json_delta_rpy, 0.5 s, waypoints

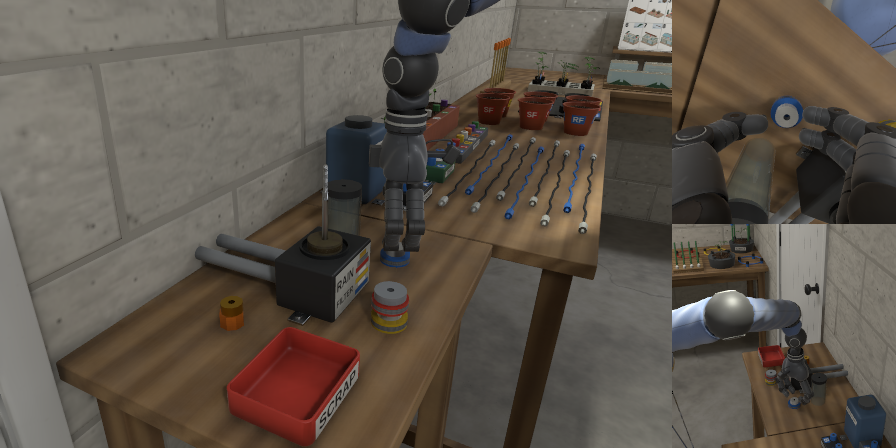R 689 -102 38, 1 1 -100, -70 72 0, 39, tips 0 -31 159, 15 31 160, -15 30 160. Camera 272 492 398, 61 -67 -42, -73 -68 2

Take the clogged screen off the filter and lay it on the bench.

{"arm": {"position": {"x": -0.1, "y": 0.7, "z": 25.1}, "thumb": {"thumb_x": 0.0, "thumb_y": 0.0, "thumb_z": -0.5}, "index": {"index_x": 0.0, "index_y": -1.6, "index_z": -0.3}, "middle": {"middle_x": 0.0, "middle_y": -1.2, "middle_z": 0.0}}}
